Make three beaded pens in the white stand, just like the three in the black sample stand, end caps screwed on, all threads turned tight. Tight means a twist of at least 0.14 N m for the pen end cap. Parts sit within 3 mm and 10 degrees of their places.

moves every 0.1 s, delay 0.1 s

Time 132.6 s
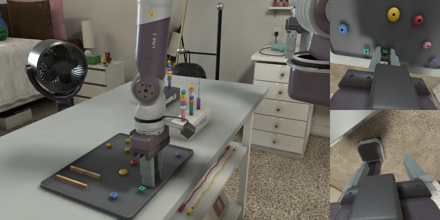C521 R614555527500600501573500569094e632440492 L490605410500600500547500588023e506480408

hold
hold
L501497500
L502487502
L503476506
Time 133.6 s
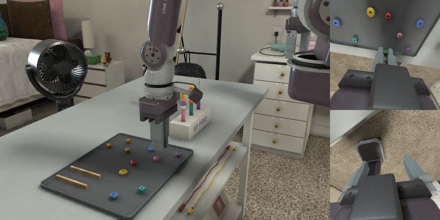C521 R615555527500600501573500569094e632440492 L496587427500600500547501588013e518463420

L516470541
L517470542
L517470542
L516470543
L517472544
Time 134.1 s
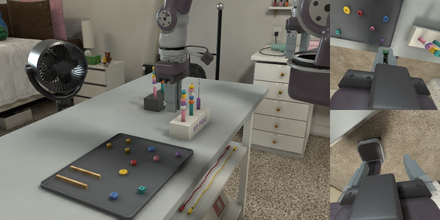C521 R615555527500600501573500569094e632440492 L505570450500600500547501588013e533452431

L517476545
L517482546
L518489548
L519495551501500500500
L520499550
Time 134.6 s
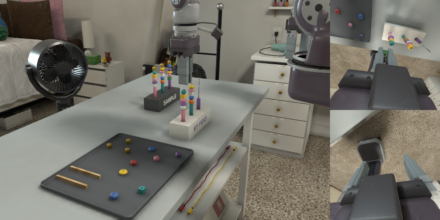C521 R615555527500600501573500569094e632440492 L515562476500600500547501588013e543451442

L519500550
L518500547
L517500543
L513501532
L508500521
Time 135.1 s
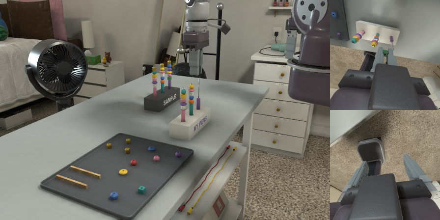C521 R615555527500600501573500569094e632440492 L524562500500600500547500588013e548458455

L504500510
hold
hold
hold
L500500499
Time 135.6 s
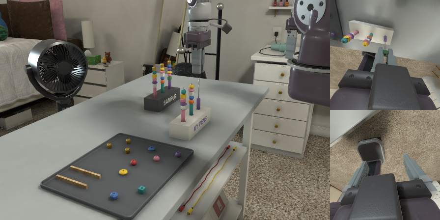C521 R615555527500600501573500569094e632440492 L525563503500600500547500588013e549459456

L501502499
L502504499
L502504498
L502504498
L502504498
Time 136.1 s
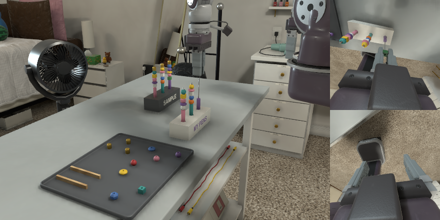C521 R615555527500600501573500569094e632440492 L526565503500600501547500588013e549460457

L502504499
L501504499
L500504499
L500504499
L500503499
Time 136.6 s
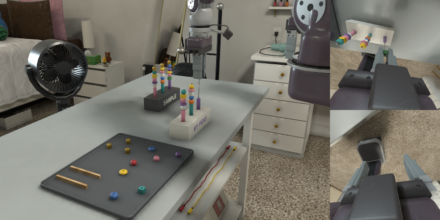C521 R615555527500600501573500569094e632440492 L526567503500600500547500588013e548461458

hold
hold
hold
L500510498
L500521498
L501527499
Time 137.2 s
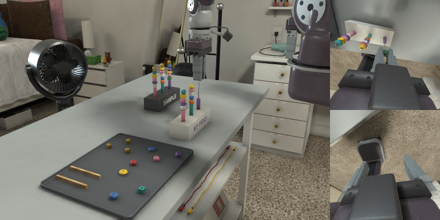C521 R615555527500600501573500569094e632440492 L526571503500600500547500588013e547464459

L501528499500500500500
L501523499
L501516499500500500509
L500508498
L500502498
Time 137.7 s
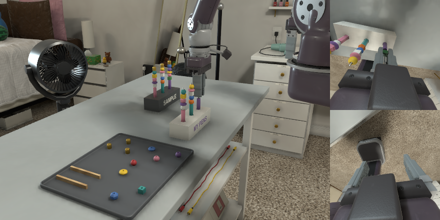C521 R615555527500600501573500569094e632440492 L527584503500600500547500588022e546472463

hold
L500497499
L500487499
L500475499
L501463499
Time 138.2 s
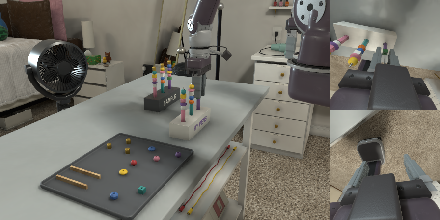C521 R615555527500600500573500569094e632440492 L526580503500600500547500588022e547468461

L500455497500500500505
L493462485
L486474472
L481487461
L478495454
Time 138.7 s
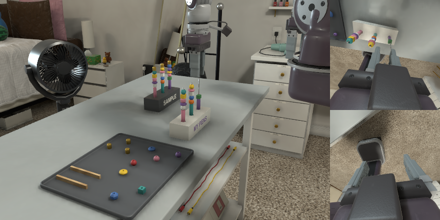C521 R615555527499600500573500569094e632440492 L522562495500600501547499588027e546455450

L476499452
L476500451
L477504452
L477510453
L479519456
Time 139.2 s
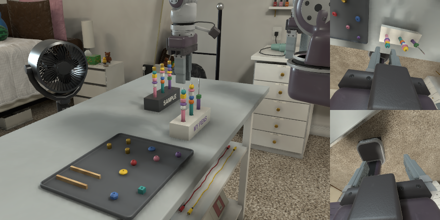C521 R615555527499600500573500569094e632440492 L509563469500600501547499588027e538451437

L481526460
L482533463
L484538466
L485539468
L486539469
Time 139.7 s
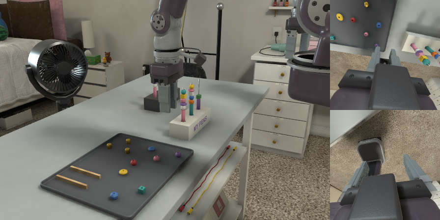C521 R615555527500600501573500569094e632440492 L499580449501600500547499588027e524462432

L487537470
L487534472
L490525479
L494516486
L498507493
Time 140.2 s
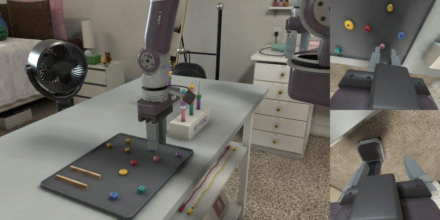C521 R614555527500600501573500569094e632440492 L492598436501600500547500588027e513475427

hold
hold
hold
L501508501
L502515501
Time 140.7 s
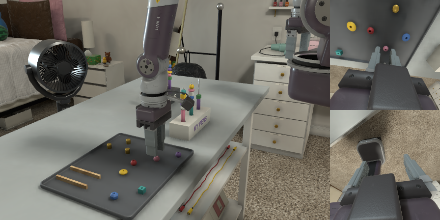C521 R615555527500600501573500569094e632440492 L491599435500600500547500588027e512477427

L501514501
L501510500
hold
hold
L500499500
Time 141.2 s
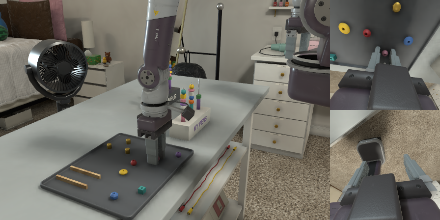C521 R614555527500600501573500569094e632440492 L492605435500600500547500588027e511481428

L500499500500500500486
hold
hold
hold
L501498500
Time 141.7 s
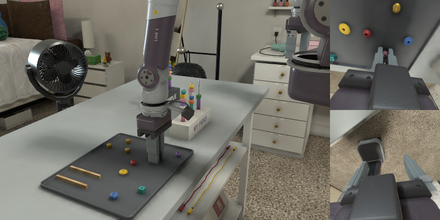C521 R614555527500600501573500569094e632440492 L491605436500600500547500588014e511481428

L501488500
L503477503
L508469512
L511464521
L513461526
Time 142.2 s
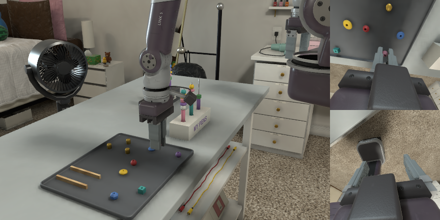C521 R614555527500600501573500569094e632440492 L494592441500600500547500588015e518470430

L515461529
L515461530
L515462529
L516462531
L517465533
